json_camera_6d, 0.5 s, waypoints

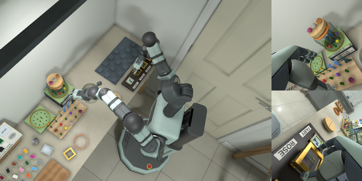R 10 -150 1675, -14 39 91, -55 73 -40, 36, tips 12 7 104, 12 74 105, 6 38 52, -8 36 47. L -327 40 1314, -14 39 91, 95 31 1, 81, tips 13 10 103, 18 -89 104, 3 -89 105, -11 -90 102. Base. Camera 1526, 14 -39 -91
{"right": {"position": [0.010, -0.150, 1.675], "rotation": [0.822, 0.558, -0.111, -0.551, 0.734, -0.396], "gripper": 0.036, "thumb": [0.012, 0.007, 0.104], "index": [0.012, 0.074, 0.105], "middle": [0.006, 0.038, 0.052], "ring": [-0.008, 0.036, 0.047]}, "left": {"position": [-0.327, 0.040, 1.314], "rotation": [0.278, -0.868, 0.411, 0.951, 0.309, 0.011], "gripper": 0.081, "thumb": [0.013, 0.010, 0.103], "index": [0.018, -0.089, 0.104], "middle": [0.003, -0.089, 0.105], "ring": [-0.011, -0.090, 0.102]}, "base": [0.000, 0.000, 0.000]}

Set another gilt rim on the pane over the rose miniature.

{"right": {"position": [0.011, -0.148, 1.680], "rotation": [0.826, 0.551, -0.114, -0.548, 0.741, -0.388], "gripper": 0.021, "thumb": [0.013, 0.019, 0.103], "index": [0.013, 0.061, 0.105], "middle": [0.006, 0.038, 0.052], "ring": [-0.008, 0.036, 0.047]}, "left": {"position": [-0.328, 0.040, 1.314], "rotation": [0.277, -0.868, 0.412, 0.951, 0.309, 0.010], "gripper": 0.081, "thumb": [0.013, 0.010, 0.103], "index": [0.018, -0.089, 0.104], "middle": [0.003, -0.089, 0.105], "ring": [-0.011, -0.090, 0.102]}, "base": [0.000, 0.000, 0.000]}
